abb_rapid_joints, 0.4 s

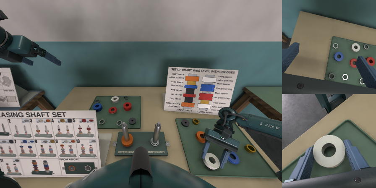R joints 56 75 -86 106 -66 89 -125, 237 -311 871, -63 37 -69, 51 86 0, 57. L joints 128 77 -104 105 -93 77 28, 502 409 1197, 61 0 -79, 0 -100 0, 110. Torso joints 426. Base. Head 0 41. Camera 113 0 1362, 75 0 -66, 0 -100 0
T_ROB_R: MoveAbsJ [56.4,74.9,-86.5,105.6,-66.3,89.3,-125.1], vmax, fine, tool0;
T_ROB_R: g_MoveTo 56.7;
T_ROB_L: MoveAbsJ [128.5,77.5,-104.0,104.9,-93.4,77.0,27.5], vmax, fine, tool0;
T_ROB_L: g_MoveTo 110.0;
Set_torso [426.2];
Set_base [0.0,0.0,0.0];
Set_head [0.0,41.3];

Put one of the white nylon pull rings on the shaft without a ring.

T_ROB_R: MoveAbsJ [59.8,77.2,-83.2,108.0,-63.1,94.7,-122.3], vmax, fine, tool0;
T_ROB_R: g_MoveTo 46.1;
Set_base [-0.1,0.0,0.0];
